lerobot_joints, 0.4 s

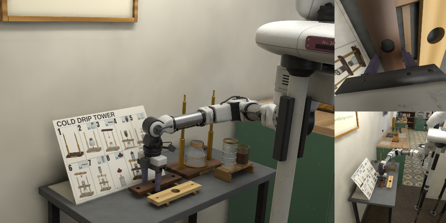R joints 21 81 -99 106 -101 84 164, 641 262 24, 0 0 -100, -98 -22 0, 57. Torso joints 632. Base. Camera -624 1026 679, 81 -53 -24, -53 -84 5
{"j1.pos": 20.8, "j2.pos": 81.1, "j3.pos": -98.8, "j4.pos": 105.9, "j5.pos": -100.9, "j6.pos": 84.0, "j7.pos": 163.6, "grip.pos": 52, "t1.pos": 631.7, "forward.pos": 0.0, "left.pos": 0.0, "turn_left.pos": 0.0}

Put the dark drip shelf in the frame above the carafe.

{"j1.pos": 22.2, "j2.pos": 84.7, "j3.pos": -94.5, "j4.pos": 108.6, "j5.pos": -96.3, "j6.pos": 87.4, "j7.pos": 164.0, "grip.pos": 43, "t1.pos": 631.8, "forward.pos": -0.1, "left.pos": 0.1, "turn_left.pos": 0.0}
